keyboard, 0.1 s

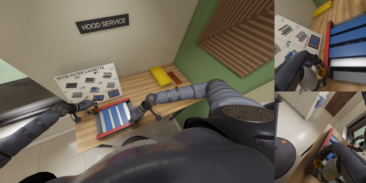R -2 660 174, 0 100 0, -88 0 -48, 31, tips 15 24 124, 24 70 125, 6 70 125, -10 41 65, -21 40 59. L -335 661 246, -1 100 -1, -59 -1 -81, 32, tips 15 -23 124, 24 -70 126, 6 -70 125, -10 -40 66, -22 -39 60. Base. Head -18 58. Camera 747, 0 85 53, 100 0 0

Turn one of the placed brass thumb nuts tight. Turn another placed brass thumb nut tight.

R> q9 L> q9 x1
